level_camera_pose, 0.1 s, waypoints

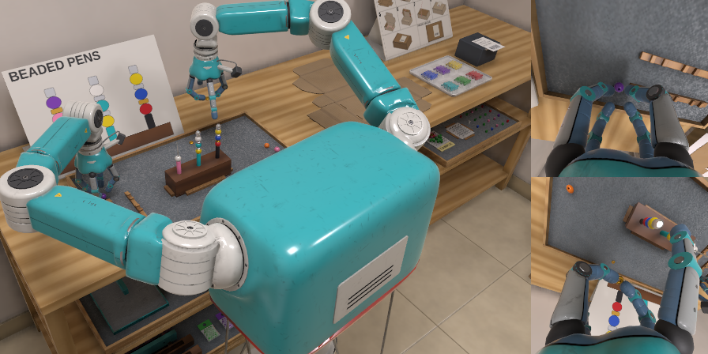R -113 726 1159, 0 100 1, -95 0 -31, 8, tips 0 -10 111, 83 0 118, 0 11 110, -84 0 117. L -365 874 959, 2 100 0, 99 -2 13, 25, tips 0 19 123, 18 0 124, 0 -19 124, -18 0 123. Base. Camera 930, 4 65 76, 100 -6 0
R472681540500600501405500469008t500500500i500500500m500500500r500500500 L409718490502600500599498513025t500500500i500500500m500500500r500500500 B500500500

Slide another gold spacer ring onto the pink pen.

R464682522500600500401500484000t500502499m500497498r501500500 L408718490502600500599498513025t500500501i499500500m500501500
